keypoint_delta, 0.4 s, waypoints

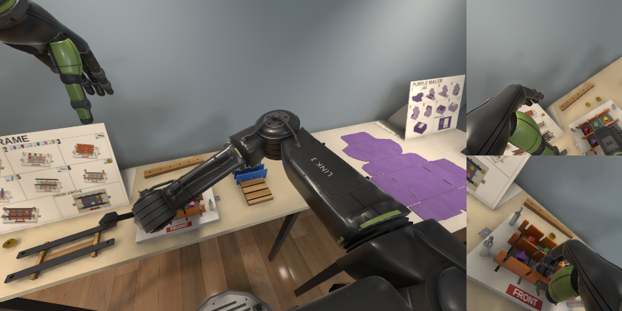R -184 484 263, 2 100 3, -26 -2 97, 13, tips 15 33 125, 24 60 125, 6 60 125, -10 41 60, -22 40 54. L -244 126 282, 0 100 0, 29 0 -96, 96, tips 15 12 123, 21 -106 124, 4 -106 125, -13 -107 122, -28 -104 102. Base. Camera 550, 0 68 74, 100 0 0

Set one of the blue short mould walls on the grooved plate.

R505470510t500500500i500499500m500500500r500499504l500499504 L500500500500500501500500501 B500500500
